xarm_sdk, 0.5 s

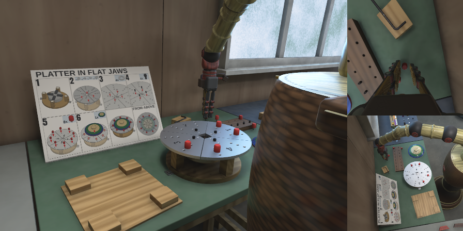R 799 -220 861, 0 0 -100, 99 -17 0, 28. Camera -98 412 1202, 85 -43 -32, -44 -90 3
arm.set_servo_cartesian([799.1, -219.6, 861.1, -179.8, -0.1, 80.1])
arm.set_gripper_position(182)

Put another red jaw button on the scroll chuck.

arm.set_servo_cartesian([798.6, -218.8, 856.4, -179.8, -0.1, 80.1])
arm.set_gripper_position(92)
